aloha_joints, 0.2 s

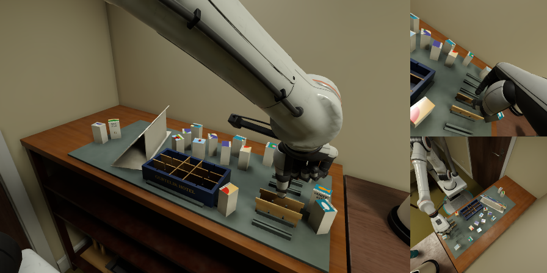R joints 38 5 119 40 32 -77, 557 -262 85, 8 -1 -100, 99 -11 8, 5, tips 21 48 176, 22 86 178, 9 62 105, -14 57 94, -30 55 84. Torso joints 412. Base. Camera 80 -277 436, 79 40 -46, 47 -88 5
[0.660, 0.091, 2.068, 0.694, 0.561, -1.350, 0.04, 0.021, 0.048, 0.176, 0.022, 0.086, 0.178, 0.009, 0.062, 0.105, -0.014, 0.057, 0.094, -0.030, 0.055, 0.084, 0.412, 0.000, 0.000, 0.000]

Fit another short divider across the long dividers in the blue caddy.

[0.656, 0.098, 2.078, 0.721, 0.545, -1.370, 0.04, 0.021, 0.047, 0.176, 0.023, 0.085, 0.178, 0.009, 0.062, 0.105, -0.014, 0.057, 0.094, -0.030, 0.055, 0.084, 0.412, 0.000, 0.000, 0.000]
